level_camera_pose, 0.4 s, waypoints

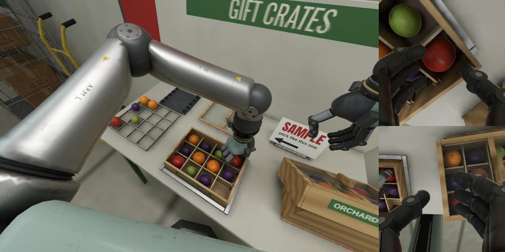R 380 331 237, 0 100 -1, 89 0 -45, 30, tips 0 -24 144, 23 23 146, 0 23 146, -23 23 146. L 189 523 276, 13 99 4, 97 -13 20, 50, tips 0 32 145, 23 -28 146, 0 -36 147, -23 -27 146. Base. Camera 608, 0 77 64, 100 0 0
R595583309500600499589500455030t500500500i500500500m500500500r500500500 L547631319513599504597487520050t500500500i500500500m500500500r500500500 B500500500

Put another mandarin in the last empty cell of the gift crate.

Rt500499500 L540623324512599503597488519065t500508500i500489501m500493500r500489501
